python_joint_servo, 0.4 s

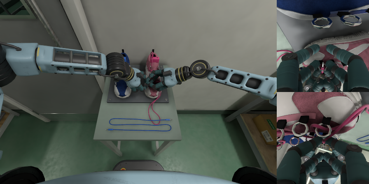R joints 76 57 -94 107 -61 32 16, 500 -57 928, 18 80 -57, -95 1 -30, 2, tips 19 -7 131, 19 11 131, -19 7 130, -19 -5 131. L joints 99 29 -113 105 -103 40 78, 508 -19 903, 30 -44 -85, 94 -1 34, 11, tips 19 14 131, 19 -14 131, -19 -14 131, -19 14 131. Torso joints 682. Base. Head 0 55. Camera 142 -1 1371, 56 0 -83, 0 -100 0
right.servo_j([1.331, 0.986, -1.632, 1.864, -1.057, 0.553, 0.284])
right.gripper.move(0.002)
right.move_thumb(0.019, -0.007, 0.131)
right.move_index(0.019, 0.011, 0.131)
right.move_middle(-0.019, 0.007, 0.130)
right.move_ring(-0.019, -0.005, 0.131)
left.servo_j([1.727, 0.505, -1.978, 1.834, -1.800, 0.692, 1.363])
left.gripper.move(0.011)
left.move_thumb(0.019, 0.014, 0.131)
left.move_index(0.019, -0.014, 0.131)
left.move_middle(-0.019, -0.014, 0.131)
left.move_ring(-0.019, 0.014, 0.131)
torso.move(0.682)
base.move(0.000, 0.000, 0.000)
head.move(0.001, 0.959)

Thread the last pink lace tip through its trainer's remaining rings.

right.gripper.move(0.000)
right.move_thumb(0.019, 0.000, 0.128)
right.move_index(0.019, 0.000, 0.127)
right.move_middle(-0.019, -0.001, 0.126)
right.move_ring(-0.019, 0.004, 0.126)
left.servo_j([1.726, 0.509, -1.980, 1.838, -1.808, 0.687, 1.357])
left.gripper.move(0.006)
left.move_thumb(0.019, 0.010, 0.131)
left.move_index(0.019, -0.009, 0.131)
left.move_middle(-0.019, -0.009, 0.131)
left.move_ring(-0.019, 0.010, 0.131)
